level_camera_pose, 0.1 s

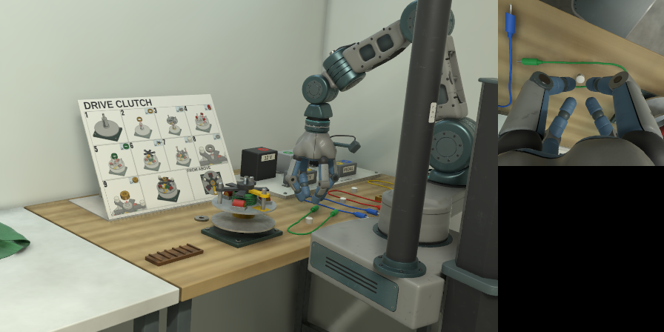R 183 422 1526, 0 100 0, -93 0 -37, 30, tips 0 -25 158, 24 0 157, 0 24 157, -24 0 157. Base. Camera 1315, 2 23 97, 100 -7 0
R546605632500600500407500463030t500500500i500500500m500500500r500500500 B500500500

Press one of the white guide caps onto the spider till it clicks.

R546606632500600500407500463030i501500500r499500500
